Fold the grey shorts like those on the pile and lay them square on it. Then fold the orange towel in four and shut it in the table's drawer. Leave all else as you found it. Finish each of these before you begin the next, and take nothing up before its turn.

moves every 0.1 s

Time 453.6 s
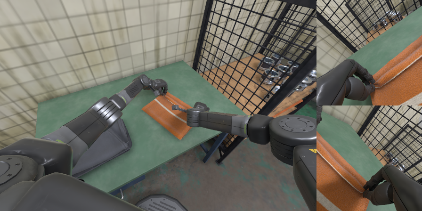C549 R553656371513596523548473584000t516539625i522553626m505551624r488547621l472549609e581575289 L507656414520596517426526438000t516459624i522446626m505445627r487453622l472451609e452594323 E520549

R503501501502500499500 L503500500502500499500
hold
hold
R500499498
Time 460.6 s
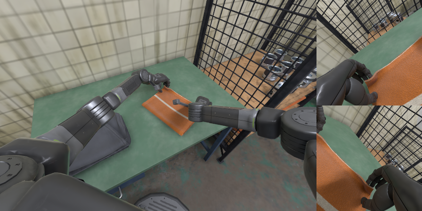C549 R553645371514596524548472583033t515523624i521571625m504571625r488572621l472574609e584568289 L507646414521596518426527438034t515478625i521429626m504428625r487428622l472426609e444594323 E520549

Re508508502 Le490517504
Re508508502 Le490517505
Re508508503 Le491518505
Re508509503 Le491518505
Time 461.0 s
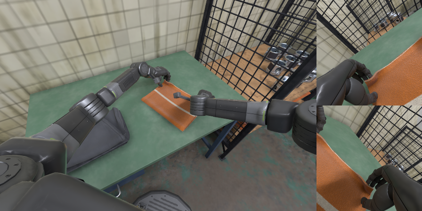C550 R552637369514596524548472583033t515523624i521571625m504571625r488572621l472574609e587563288 L507637412520596518426527438034t515478625i521429626m504428625r487428622l472426609e439593323 E520549

Re508510503 Le492518506
Re508510503 Le492517506
R500499499e507510503 Le493517506
Re507509503 L500499499e494516506
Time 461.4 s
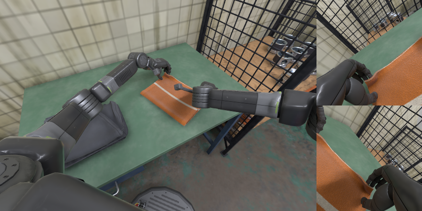C552 R551626366514596524547472584033t515523624i521571625m504571625r488572621l472574609e589556286 L506626409520596518427527438034t515478625i521429626m504428625r487428622l472426609e434589322 E520549

R501499499e506508503 Le495514506
Re505507502 Le497511505
R500500498e503506502 Le498509504
Re502505502 L501499498
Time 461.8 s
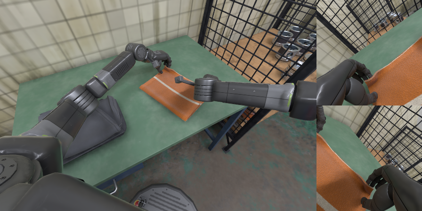C553 R550619363514596524547472584033t515523624i521571625m504571625r488572621l472574609e591552285 L505619407521596518427527438034t515478625i521429626m504428625r487428622l472426609e431587321 E520549

hold
hold
hold
R501500499
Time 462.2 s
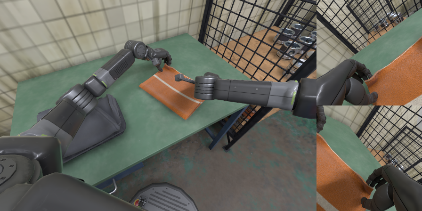C553 R550618363514596524547472584033t515523624i521571625m504571625r488572621l472574609e591551284 L504618406521596518427528438034t515478625i521429626m504428625r487428622l472426609e430587321 E520549

hold
hold
hold
R502499501 L502499501
R505499503 L504498504500500499500
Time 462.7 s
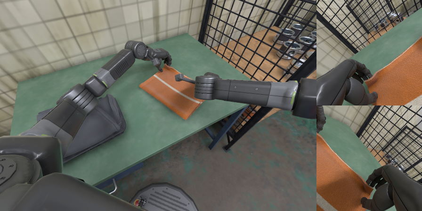C553 R550618363514596524547472584033t515523624i521571625m504571625r488572621l472574609e591551284 L505618406521596518427527438034t515478625i521429626m504428625r487428622l472426609e430587321 E520549

R508498506501500500500 L508497507
R510497509 L511496509501500499500
R511495510502500500500 L512495510501500499500
R511494510 L511495510
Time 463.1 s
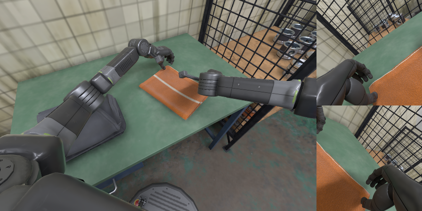C553 R554617367514596526547471583033t515523624i521571625m504571625r488572621l472574609e591551284 L509617411522596518427529438034t515478625i521429626m504428625r487428622l472426609e436585323 E520549

R510493509501500499500 L510492509501500499500
R510491508501500499500 L510490508
R508488506 L507487507
R506485504500500501500 L506485504
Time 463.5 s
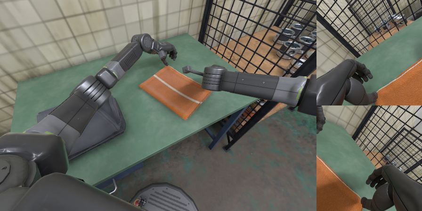C553 R558613371515595526547470583033t515523624i521571625m504571625r488572621l472574609e592550283 L512613414523595519427530438034t515478625i521429626m504428625r487428622l472426609e442582325 E520549

R503484502499500501500e500489500 L503483502500499501500
R502483501498500501500 L502483500499499502500
R501482500 L501482500
R502482500499500501500 L502482500499500501500
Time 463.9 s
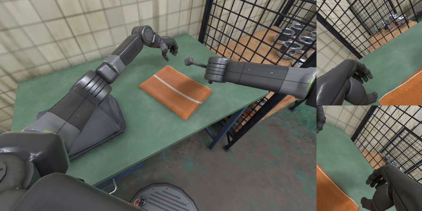C553 R558607371514596524547472583033t515523624i521571625m504571625r488572621l472574609e593546283 L513607415521596518427528437034t515478625i521429626m504428625r487428622l472426609e443578327 E520549

R501483500499500501500 L501483499499500501500
R501484499499500501500 L501483499499500501500
R500487499 L500486499499500501500
R501489499499500500500 L501489499
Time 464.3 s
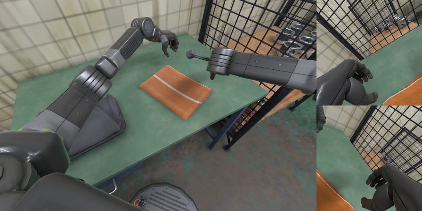C553 R558601372513596523548474584033t515523624i521571625m504571625r488572621l472574609e593543282 L513601415520596517427526437034t515478625i521429626m504428625r487428622l472426609e444574328 E520549

hold
hold
hold
R500499499
L500498498
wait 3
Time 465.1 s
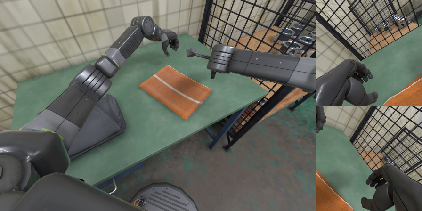C553 R558600372513597522548474584033t515523624i521571625m504571625r488572621l472574609e593542282 L513600415520597516427526437034t515478625i521429626m504428625r487428622l472426609e444574328 E520549

R500499499 B500499503
B501495510
B502490522
R501499498 B503484534
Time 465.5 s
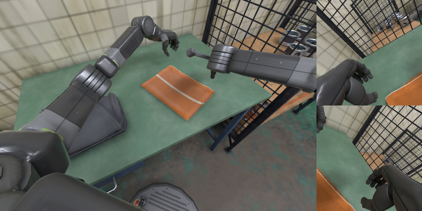C553 R559600372513597522548474584033t515523624i521571625m504571625r488572621l472574609e594542281 L513600415520597516427526437034t515478625i521429626m504428625r487428622l472426609e446574329 E520549

B504479545
B505474554
B506471563
B507468570
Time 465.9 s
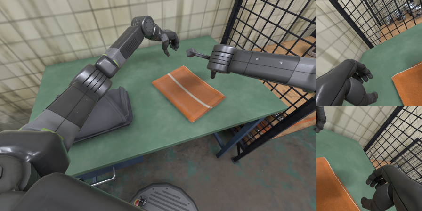C553 R558600372513597522548474584033t515523624i521571625m504571625r488572621l472574609e593542280 L513600415520597516427526437034t515478625i521429626m504428625r487428622l472426609e446574330 E520549

B508465576
B509463580
B509463581
B509463581
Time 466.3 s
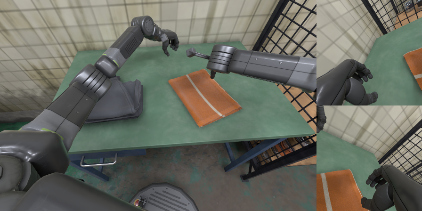C553 R558600372513597522548474584033t515523624i521571625m504571625r488572621l472574609e593542280 L513600415520597516427526437034t515478625i521429626m504428625r487428622l472426609e446574331 E520549

B508464579
B508465577
B507467572
B507470565
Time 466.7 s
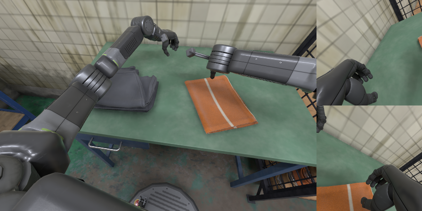C553 R558600372513597522548474584033t515523624i521571625m504571625r488572621l472574609e593542281 L513600415520597516427526437034t515478625i521429626m504428625r487428622l472426609e445574330 E520549

B506473557
B504478547
B503483537
B502488526
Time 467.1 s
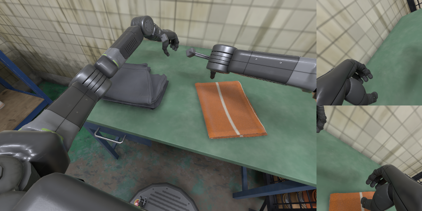C553 R558600372513597522548474584033t515523624i521571625m504571625r488572621l472574609e593542282 L513600415520597516427526437034t515478625i521429626m504428625r487428622l472426609e444574329 E520549

B501494514
hold
hold
L499499499
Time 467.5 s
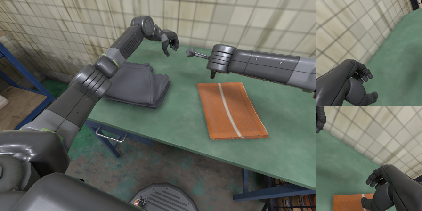C553 R558600372513597522548474584033t515523624i521571625m504571625r488572621l472574609e593542282 L513600415520597516427526437034t515478625i521429626m504428625r487428622l472426609e444574328 E520549

hold
hold
hold
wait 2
E492499
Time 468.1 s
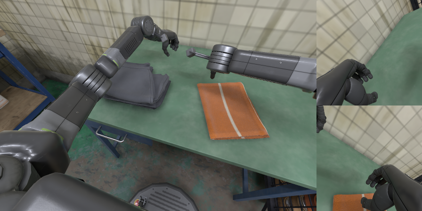C553 R558600372513597522548474584033t515523624i521571625m504571625r488572621l472574609e593542282 L513600415520597516427526437034t515478625i521429626m504428625r487428622l472426609e444574328 E520549

E468497
E435494
E404492
E390491
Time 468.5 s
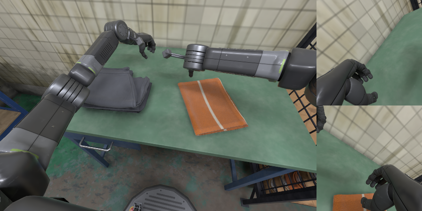C552 R536600379509597524535474590033t515523624i521571625m504571625r488572621l472574609e584542296 L485600415517597519437526427034t515478625i521429626m504428625r487428622l472426609e430574319 E511548

E396491
E422494
hold
hold
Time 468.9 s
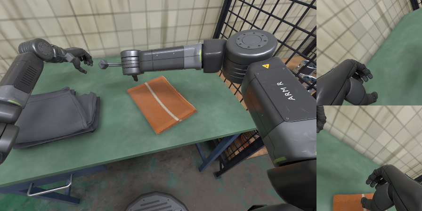C551 R472601381499597526494474596033t515523624i521571625m504571625r488572621l472574609e550543325 L410601392508597525473526407034t515478625i521429626m504428625r487428622l472426609e400575282 E487546

hold
hold
hold
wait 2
R505499497500499500500t500494500i500506500m500506500r500506500l500506500 L507499495500499500500t500505500i500495500m500495500r500495500l500495500
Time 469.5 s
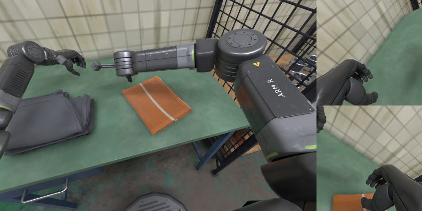C550 R469601380498597526492474596033t515523624i521571625m504571625r488572621l472574609e548543326 L407601390507597525475526407034t515478625i521429626m504428625r487428622l472426609e399575280 E486546

R509500495499497500500t500490500i500510500m500510500r500510500l501509500 L513500491499498500500t500510500i500490500m500490500r500490500l501493500
R515501493499495499500 L521502485498497500500
R520502492498493499500t500494500 L526502481498496500500l500495500
R522503490498492499500l500502500 L529502479498495500500l500496500
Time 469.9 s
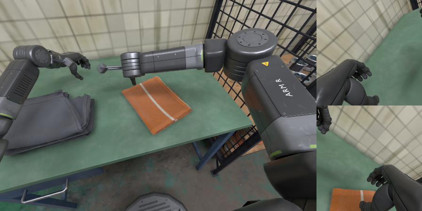C550 R474602378498597524486476596052t515513624i521580625m504581625r488581621l473582609e555543326 L414602385506597523479524405052t515487625i521419626m504419625r487419622l473419609e396579276 E486546

R522503490498492499500 L530502479498495500500
R521503490498493499500 L530503479497495500500
R521502491498493499500 L529503480497496500500
R521502490497493499500e526495495 L529503480497496500500
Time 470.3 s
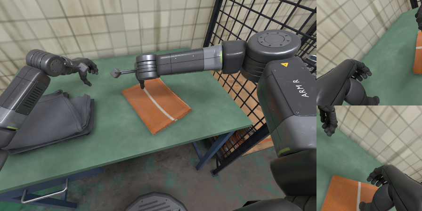C550 R482604374496598521475479595054t515512624i521581625m504581625r488582621l473584609e566543325 L425604377505598521486521403054t515488624i521419626m504419625r487418622l473416609e395584273 E486546

R521502490497492499500 L529502479498496500500
R521502490498492499500 L529502479498495500500
R521504490498492499500 L529503479497495500500
R521503490498492499500 L530503479497495500500
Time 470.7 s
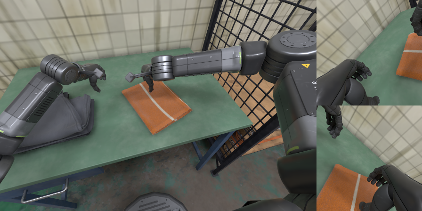C550 R490605370496598518464482592054t515512624i521581625m504581625r488582621l473584609e577542322 L437605369503598518492518402054t515488624i521419626m504419625r487418622l473416609e396588272 E486546

R521503490498493499500 L530503479497496500500
R520502490498493499500 L528503479497496500500
R520503490498493499500 L528503479497495500500
R520503491498492498500 L529502479498495500500
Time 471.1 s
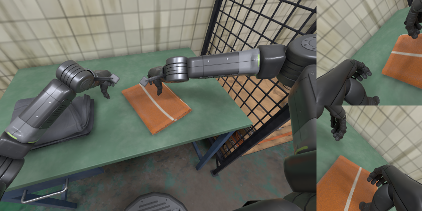C550 R498607366496599514455485588054t515512624i521581625m504581625r488582621l473584609e586542319 L448607360502599514499514401054t515488624i521419626m504419625r487418622l473416609e400591272 E486546

R520503490498492498500e520496489 L529502479498495500500e511504506
R520502490498492499500 L528503479497496500500
R520502490497493499500 L528503479497496500500
R520502491497493499500 L528503480497495500500
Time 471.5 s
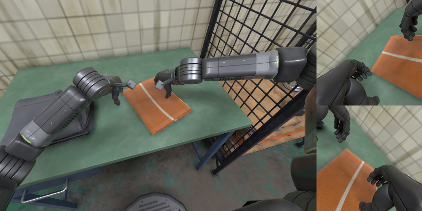C550 R507608362496599511445489583054t515512624i521581625m504581625r488582621l473584609e595541314 L460608352502599511505511401054t515488624i521419626m504419625r487418622l473416609e405593275 E486546

R519503490498492499500 L528503480498495500500
R520503489498492499500 L528503479498495500500
R520503489498492499500 L529503478497496500500
R520502490498493498500 L529502478497496500500e520501509
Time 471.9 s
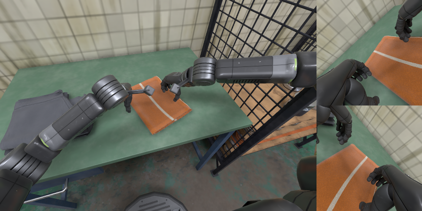C550 R515610358496600508436492577054t515512624i521581625m504581625r488582621l473584609e603541308 L472610344501600508512508401054t515488624i521419626m504419625r487418622l473416609e413596277 E486546

R520503490498493498500 L528502479497495500500e515493512
R519502490498493499500 L527502480498495500500e511485515
R519503490498492499500 L527503480498495500500e512482517
R519502490498492499500 L528503479498496500500e514482517
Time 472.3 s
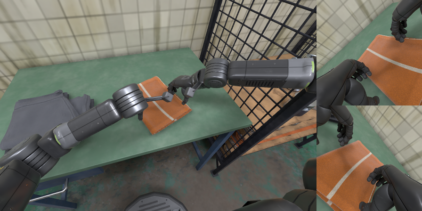C550 R523611355498600505428495570054t515512624i521581625m504581625r488582621l473584609e609541303 L483611336500600505519505402054t515488624i521419626m504419625r487418622l473416609e418592283 E486546

R520503490498492499500 L527502479497496500500e517481517
R519502490498493499500 L527502479497495500500e519481516
R518502490498493498500 L526502480497495500500e521481515
R514502492498494498500 L521502484498496500500e517483512
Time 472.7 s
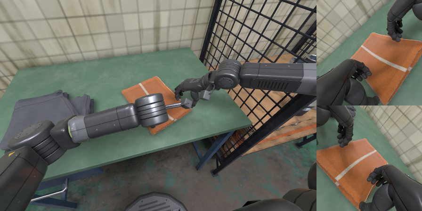C550 R531613351499600502421498562054t515512624i521581625m504581625r488582621l473584609e615542297 L494613327500600501526501403054t515488624i521419626m504419625r487418622l473416609e425584289 E486546

R510501494498496499500 L514501488e512485509
R505500497499498500500 L507500493e506490505
hold
hold
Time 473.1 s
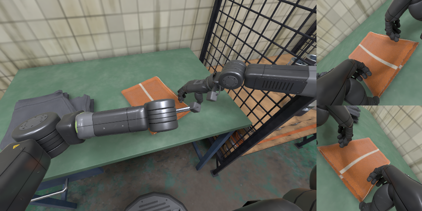C550 R534614350499600500419499559054t515512624i521581625m504581625r488582621l473584609e616543295 L498614325500600500528500404054t515488624i521419626m504419625r487418622l473416609e428580292 E486546

hold
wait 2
L498500499
L497500499
R498499499
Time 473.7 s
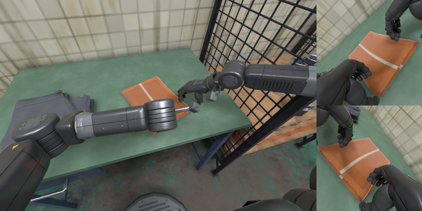C550 R534614350499600500419500559054t515512624i521581625m504581625r488582621l473584609e616543295 L498614325500600500528500404054t515488624i521419626m504419625r487418622l473416609e427580292 E486546

hold
hold
hold
R500501498 L500501499e501497502
R499504498501500500500 L500504498501499500500e500495502
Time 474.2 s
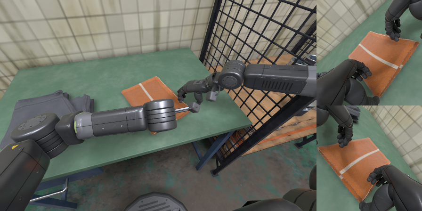C550 R534614350499600500419500559054t515512624i521581625m504581625r488582621l473584609e616543295 L498614325500600500527500404054t515488624i521419626m504419625r487418622l473416609e427580292 E486546

R499508498502500501500 L499508498502499501500e500495502
R499510498502500502500 L499510498503500501500e499497501
R499513497502500503500 L499512498503500501500e499501500
R499512498502500503500e503510497 L500512498503500501500e500503499
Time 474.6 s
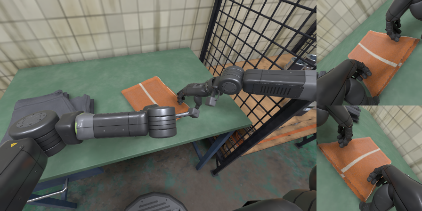C550 R534618349498600502419497559054t515512624i521581625m504581625r488582621l473584609e617545295 L498618324499600503528503404054t515488624i521419626m504419625r487418622l473416609e427579292 E486546

R499509498502500502500e502509498 L500510498503500500500
R499506498 L500507498502500500500
hold
hold
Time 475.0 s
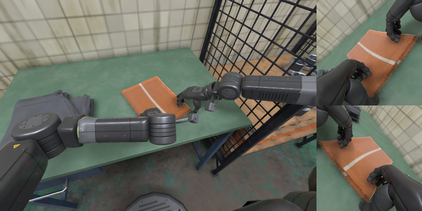C550 R533622349495600504419494559054t515512624i521581625m504581625r488582621l473584609e617547295 L498622324498600506528506404054t515488624i521419626m504419625r487418622l473416609e427580291 E486546

hold
L499499499
R500500499 L499500499
R499502499 L499502500
R499503499 L499503500
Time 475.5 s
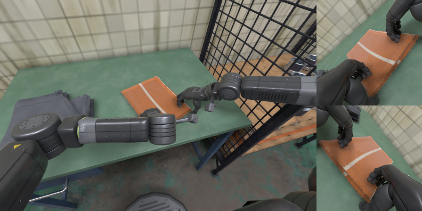C550 R533622349495600504419494558054t515512624i521581625m504581625r488582621l473584609e617547295 L498622324498600506528506404054t515488624i521419626m504419625r487418622l473416609e427580291 E486546

R499502499 L499503499
R500502499 L499502499
R499502499 L499502499
R499503499 L499503499
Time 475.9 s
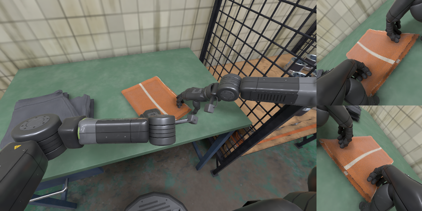C550 R533623349495600504419493558053t515512624i521581625m504581625r488582621l473584609e617548295 L498623325498600506528507404054t515488624i521419626m504419625r487418622l473416609e427581291 E486546

R499503499
R500502499500500500500
Ri500501501m500501501
Li499500500m500500501
hold
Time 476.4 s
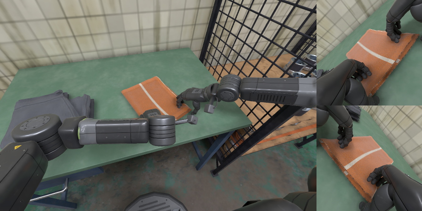C550 R533624350494600505419493558053t515512624i521581626m504581625r488582621l473584609e617548295 L498624325498600507528507404054t515487624i521419625m504419625r487418622l473416609e427581291 E486546

hold
Rt500505500i500495499m500495500r500495500l500494500 Lt500495500i500505500m500505500r500505500l500505500
hold
Rt500505500i500495500m500495500r500495500 Lm500505500r500505500l500505500
Rt500504500i500495500m500495500r500495500l500495500 Lt500496500i500505500m500505500r500505500l500505500
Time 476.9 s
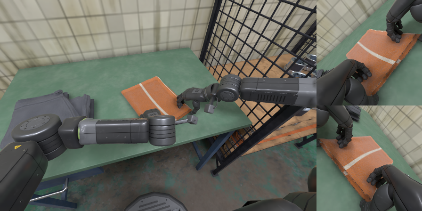C550 R533624350494600505419493558046t515516624i521577625m504577625r488577621l473578609e617548295 L498623325498600507528507404046t515483625i521422626m504422625r487422622l473421609e427581291 E486546

Rt500504500m500495500r500495500l500494500 Lt500496500i500505500m500505500r500505500l500505500
Rt500504500i500494500r500495500 Lt500496500i500505500m500505500r500505500l500505500
Rt500504500m500495500r500495500l500495500 Lt500496500i500506500m500505500r500506500l500505500
Rt500504500i500495500r500495500l500495500 Lt500496500i500506500m500505500r500506500l500505500
